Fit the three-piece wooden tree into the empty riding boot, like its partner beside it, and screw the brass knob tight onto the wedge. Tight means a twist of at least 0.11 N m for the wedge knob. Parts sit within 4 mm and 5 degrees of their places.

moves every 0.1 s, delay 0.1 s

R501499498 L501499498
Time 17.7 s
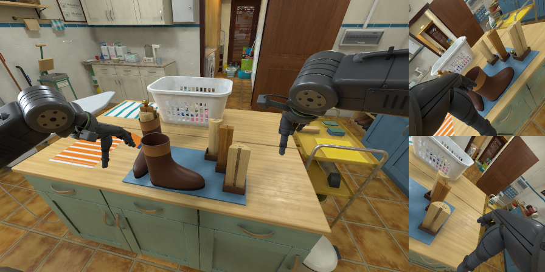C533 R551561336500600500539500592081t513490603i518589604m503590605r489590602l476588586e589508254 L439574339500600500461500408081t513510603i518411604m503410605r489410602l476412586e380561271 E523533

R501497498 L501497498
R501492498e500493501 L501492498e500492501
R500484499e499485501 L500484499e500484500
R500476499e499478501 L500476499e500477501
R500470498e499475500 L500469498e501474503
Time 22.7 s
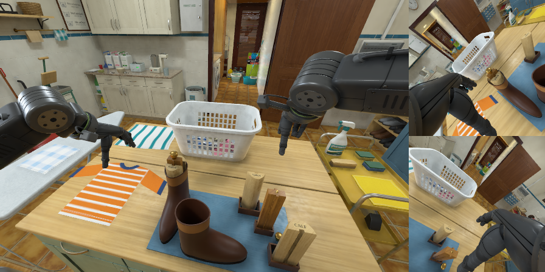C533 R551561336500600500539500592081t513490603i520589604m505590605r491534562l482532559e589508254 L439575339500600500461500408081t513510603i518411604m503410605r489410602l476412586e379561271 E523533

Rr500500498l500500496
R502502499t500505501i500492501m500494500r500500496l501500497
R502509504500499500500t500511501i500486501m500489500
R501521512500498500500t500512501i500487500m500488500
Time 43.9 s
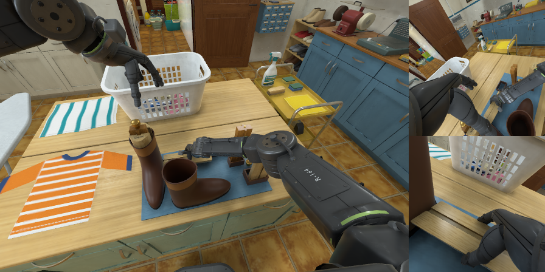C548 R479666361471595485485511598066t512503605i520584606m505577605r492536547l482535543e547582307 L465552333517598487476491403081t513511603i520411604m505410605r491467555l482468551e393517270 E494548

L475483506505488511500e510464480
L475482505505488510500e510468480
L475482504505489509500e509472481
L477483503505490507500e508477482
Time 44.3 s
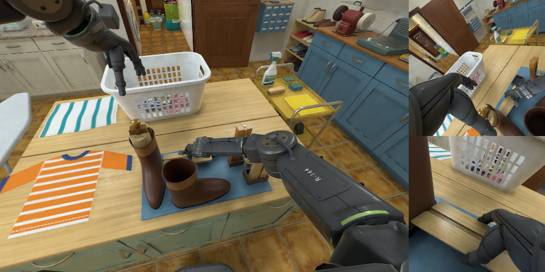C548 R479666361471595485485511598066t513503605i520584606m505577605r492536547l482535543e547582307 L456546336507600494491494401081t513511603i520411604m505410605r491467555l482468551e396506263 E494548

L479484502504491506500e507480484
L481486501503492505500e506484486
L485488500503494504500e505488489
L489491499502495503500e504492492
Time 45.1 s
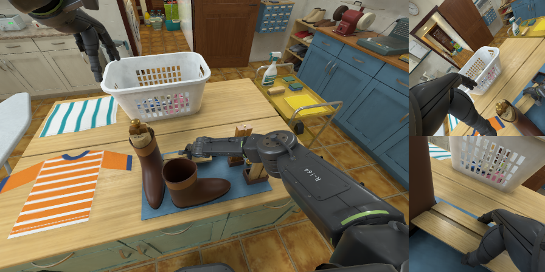C548 R479666361471595485485511598066t513503605i520584606m505577605r492536547l482535543e547582307 L446539337500600500504500400081t513511603i520411604m505410605r491467555l482468551e398498255 E494548

hold
hold
Rt502528497m499486498
L502499497
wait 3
R502492499 L502499499
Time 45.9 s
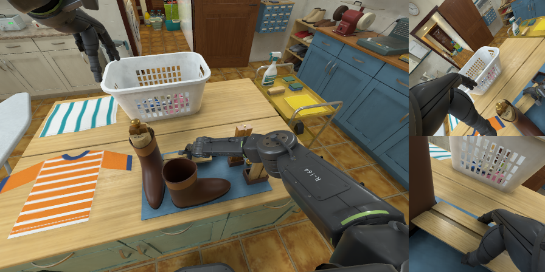C548 R479666361471594485485511598066t513503605i520585606m505577605r492536547l482535543e547582307 L446539337500600500504500400081t513511603i520411604m505410605r491467555l482468551e398498255 E494548

R502484499
R502476500e509483507
R503472499e510480508
R504469499e513479507
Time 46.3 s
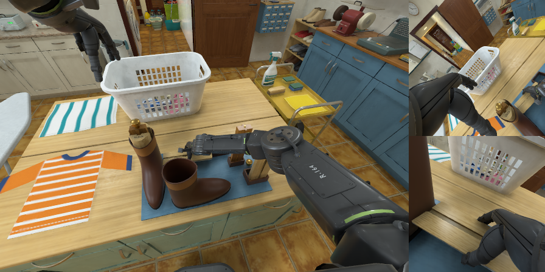C548 R480660361471595485485511598066t513503605i520585606m505577605r492536547l482535543e550577308 L447539337500600500504500400081t513511603i520411604m505410605r491467555l482468551e398498255 E494548

R505467499501501501500e516481506
R508463502503503504500e522481505
R511458504504504506500e527481504
R514453505505506508500e532482502
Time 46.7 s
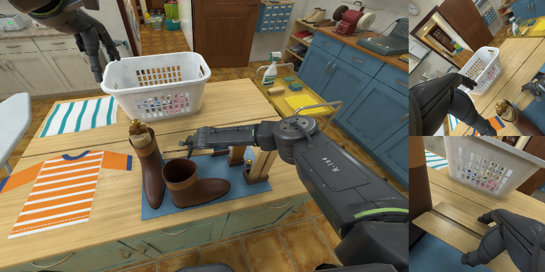C548 R482650362468594488487508599066t513503605i520585606m505577605r492536547l482535543e555572310 L447540337500600500504500400081t513511603i520411604m505410605r491467555l482468551e398498255 E494548

R515451503506507510500e535485499
R515450499508509512500e538491495
R515450496509511514500e538496492
R514451493510512516500e537502489
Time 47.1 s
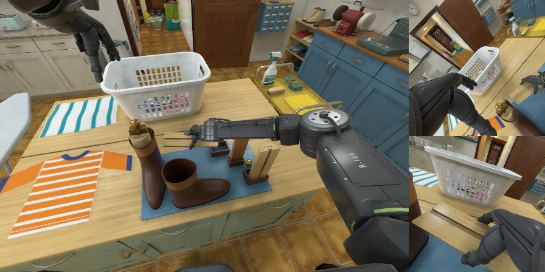C548 R486631363455589502498497600066t513503605i520585606m505577605r492536547l482535543e571567309 L447540337500600500504500400081t513511603i520411604m505410605r491467555l482468551e398498255 E494548

R513452493510512517500e533505488
R512452492511512517500e530508487
R512452492511513517500e526508487
R512453491511513517500e521508488
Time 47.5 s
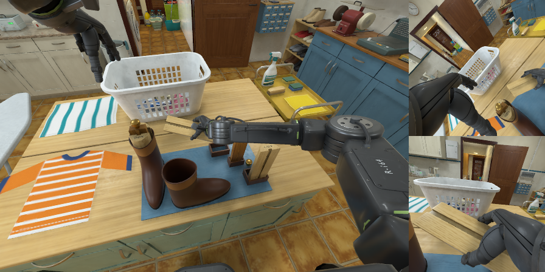C548 R490614362440577521515486598066t513503605i520585606m504577605r492536547l482535543e583568304 L447539337500600500504500400081t513511603i520411604m505410605r491467555l482468551e398498255 E494548

R512454491511513517500e518507489
R511458490511512516500
R511461490511512516500t501527497i499490502m501485498
R510467489511512516500
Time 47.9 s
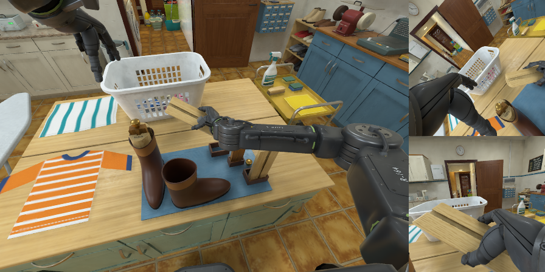C548 R494598360431560540533478592066t512503605i520585606m504577605r492536547l482535543e589571300 L447539337500600500504500400081t513511603i520411604m505410605r491467555l482468551e398498255 E494548

R509473488511513517500
R509479486511513517500
R508484485511513517500e497530488 L501500498t500497501i500506501m500503500
R508487484511512516500e493539484 L509499500500498500500t500492501i500511501m500508500e504500509
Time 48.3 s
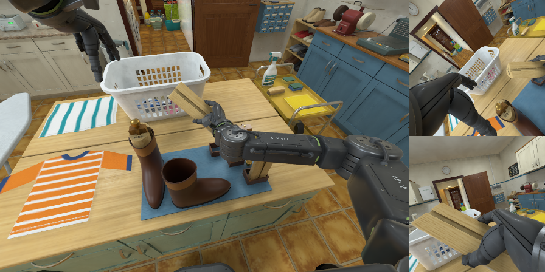C548 R498589356428540558552475582065t511503604i520584606m505577605r492536547l482535543e590578297 L447539337500600500504500400081t513510603i520413605m505411605r491467555l482468551e398498255 E494548

R508489484511513516500e489546480 L519499502499497499500t500488501i500513501m500512500e510500516
R508490484511513516500e485548477 L535497507499494498500t500489500i500505500m500511500
R508490484511513517500e482548475 L549497510498492497500t500496500i500504500m500505500
R508491484511513517500e478547473 L561496513498490497500i501500500m500501500
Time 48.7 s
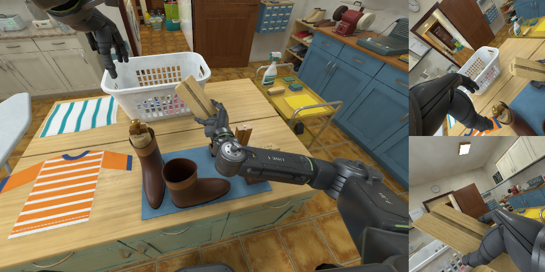C548 R501584351433518572568477569065t511503604i520584606m505577605r492536547l482535543e587594290 L457539339502600498510498401061t513498604i520424606m505423605r491467555l482468551e405496262 E494548

R508491484511513517500t504527497i499491502e475545472 L567497513498489497500t500494500i500504500m500503500l500499499e560483529
R508490484511513517500e471542470 L569496513499488497500t500497500i500501500m500502500e565486527
R506490484511513516500e468539469 L568496513499488497500t500494500i500502500m500503500e566492526
R505490485511513516500e467534471 L565496513499489496500t500501500i500499500m500501500e564499524
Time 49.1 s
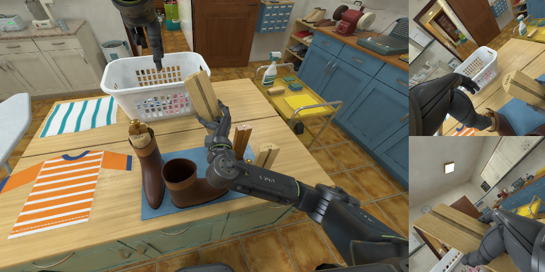C548 R504580347444495582582484555066t512503604i520585606m505577605r492536547l482535543e577609279 L480538344505600496524495403056t513494605i520426606m505426605r491466555l482467550e426491271 E494548

R504491486510512514500e468528474 L560497512499490496500m500499500e560505522
R503493489508509512500e474521479 L548498510499492497500m500499500e549507517
R502495491506507508500e480514485 L535498506499494498500
R500497495504504505500e488508492 L519498502
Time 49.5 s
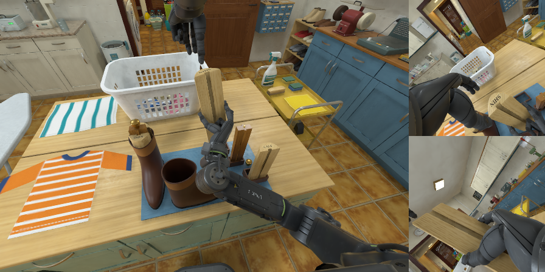C548 R506576343456479587590492543066t512503604i520585606m505577605r492536547l482535543e568617271 L498537348509599494534491406057t513495605i520425606m505425605r491466555l482467550e445492277 E494548

hold
L500499498501500499500
hold
hold
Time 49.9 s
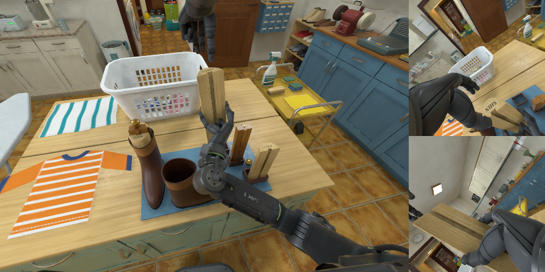C548 R506576343458476588591493542066t512503604i520585606m505577605r492536547l482535543e567618271 L500537349510599495535491407057t513495605i520425606m505425605r491466555l482467550e447493278 E494548

hold
hold
R499499498 L499499499
R498499498 L498499499
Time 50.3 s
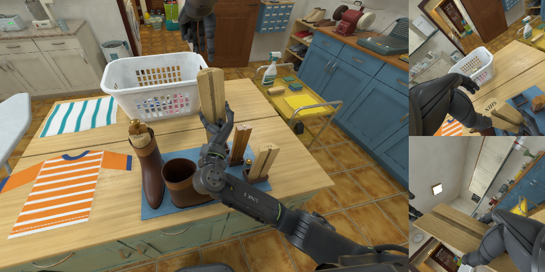C548 R506576343458476588591493542066t512503604i520585606m505577605r492536547l482535543e566617270 L500537349510599495535492407057t513495605i520425606m505425605r491466555l482467550e447492278 E494548

hold
hold
hold
hold
L500506499499500500500
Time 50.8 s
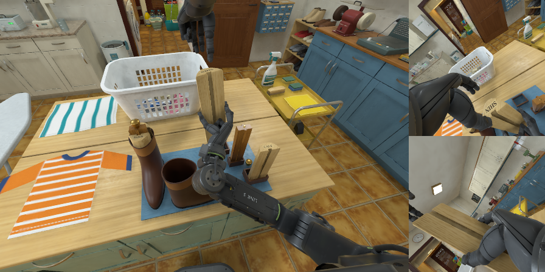C548 R506576343458476588591493542066t512503604i520585606m505577605r492536547l482535543e566618271 L500537349510599495535492407057t513495605i520425606m505425605r491466555l482467550e446493278 E494548

L501513500498500499500
L501520501497500498500
L502522501t500498500i500502500m500503500
L501522500498500499500t500495500i500504500m500505500
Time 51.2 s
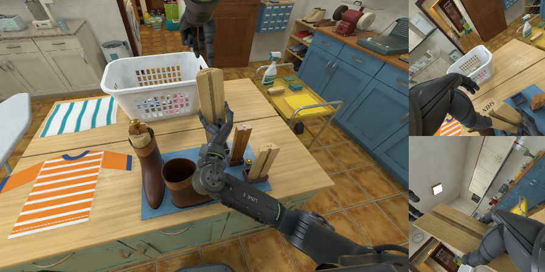C548 R506576343458476588591493542066t512503604i520585606m505577605r492536547l482535543e566618271 L500542350512599492535489407057t513495605i520425606m505425605r491466555l482467550e446495280 E494548

L502520498i500504500m500505500
L502518496t500496500i500504500m500505500
L502516496t500496500i500504500m500505500e502502502
L501511497t500496500i500505500m500505500
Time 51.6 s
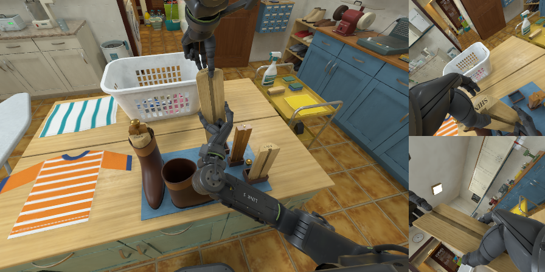C548 R506576343458476588591493542066t512503604i520585606m505577605r492536547l482535543e566618270 L501549349512599491535487407047t513491605i520430606m505431605r491466555l482467550e446496282 E494548

Lt500496500i500505500m500505500
Lt500496500i500505500m500505500
L499499498t500496500i500506500m500505500
Lt500496500i500506500m500505500
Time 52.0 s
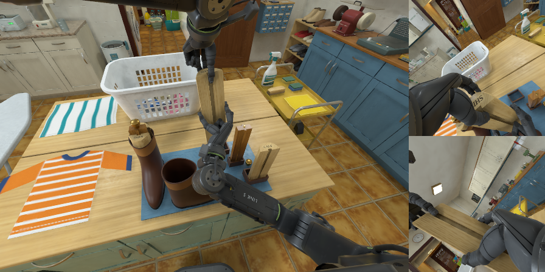C548 R506576343458476588591493542066t512503604i520585606m505577605r492536547l482535543e566618270 L502551349512599491535487407036t513486605i520436606m505438605r491466555l482467550e446496282 E494548

Lt500496500i500506500m500505500
Lt500495500i500506500m500501500
Lt500495500i500501500m500499500
Lt500498499i500502499m500501499
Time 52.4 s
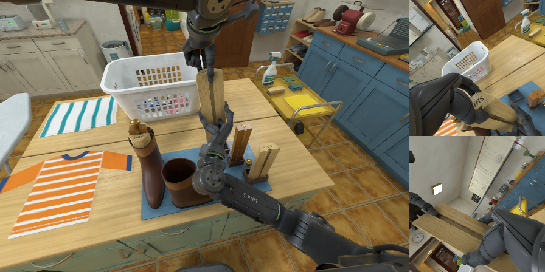C548 R506576343458476588591493542066t512503604i520585606m505577605r492536547l482535543e566618270 L502551349512599491535487407030t513484605i520442606m505441606r491466555l482467550e446496281 E494548

Lt500490498i499507498m500506498r500500499
Lt501482495i499512497m500511497r500500498l500500498
Lt502475492i498514496m500512496r500500497l501500498
hold
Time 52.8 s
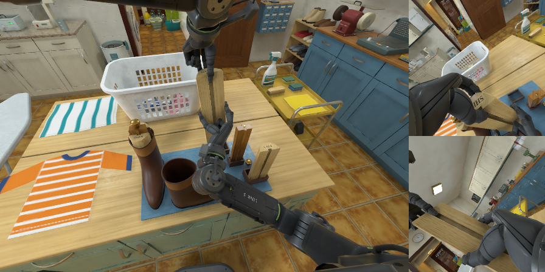C548 R506576343458476588591493542066t512503604i520585606m505577605r492536547l482535543e566618270 L502551349512599491535487407027t513482604i520443605m505443605r491466554l482467549e446496281 E494548

Rt503520499i500493502m500489499 Li498513496r500500498l501500498
Rt501507500i500498501m500496500 Lt502476493r500500498
Rt500499500i500499500m500501500 Lr500500498l500500498
Rt500499500i499500500
Rt500499500i500501500m500502500 Lr500500498l500500498
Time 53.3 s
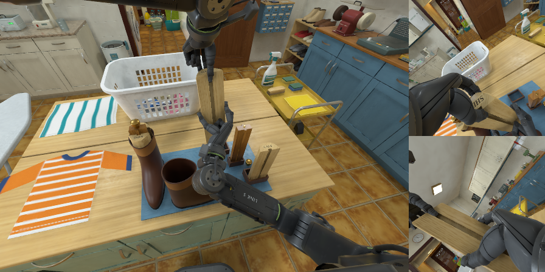C548 R506576343458476588591493542070t512499604i519587605m505578605r492536547l482535543e566618270 L502551349512599491535487407026t513482604i520443605m506443605r492467551l482467546e446496281 E494548

Rm500503500
Rt500495500m500506500r500499501l500500501
R500500499t501488498i501502499m500510500r500498503l500499503 Lr500499499l500499499
Rt501488498r500499505
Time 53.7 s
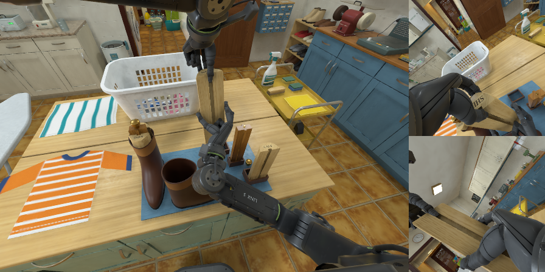C548 R506576343458476588591493542076t512496604i520587605m505583606r492535548l482535544e566618271 L502551349512599491535487407026t513482604i520443605m506443605r492467549l482467544e446496281 E494548

Rt501495499r500499504l501498503
Ri500503499l501499503
Rt500502501m501501500r500500502 Lr500499499l500499499
R499499498r500500502
